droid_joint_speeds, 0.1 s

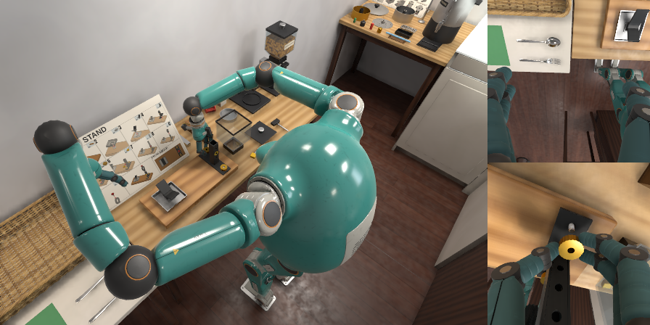R joints 100 22 -90 71 102 -81 132, 461 21 81, -15 -7 -99, 43 -90 0, 20, tips 0 -18 145, 12 19 146, -12 19 146. L joints -31 109 66 93 -69 110 -75, 333 494 380, 0 -1 -100, 0 -100 1, 126, tips 0 75 145, 12 -74 147, -12 -74 147. Torso joints 469. Base. Camera -196 552 1059, 40 -48 -79, -73 -68 4

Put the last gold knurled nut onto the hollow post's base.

[-0.01, -0.06, -0.01, -0.12, -0.04, 0.01, -0.05, 0.96, 0.000, 0.000, 0.000, 0.000, 0.000, 0.000, 0.000, 0.000, 0.000, 0.01, 0.00, 0.01, 0.01, 0.00, 0.01, 0.02, 0.00, 0.000, 0.000, 0.000, 0.000, 0.000, 0.000, 0.000, 0.000, 0.000, 0.000, 0.000, 0.000, 0.00]
